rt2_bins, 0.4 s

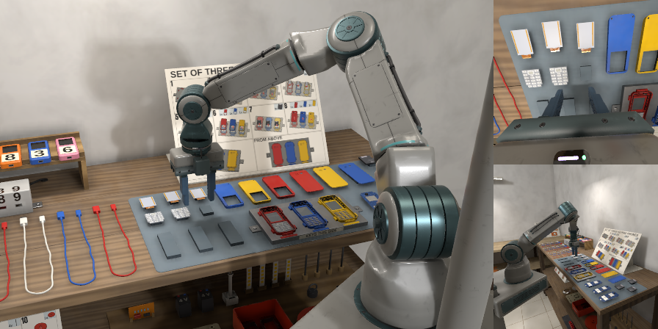R 585 -33 60, -1 -1 -100, -47 -88 1, 48. Base. Camera -242 778 716, 58 -68 -44, -76 -65 2

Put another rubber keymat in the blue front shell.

0 153 140 119 128 128 128 143 128 128 128
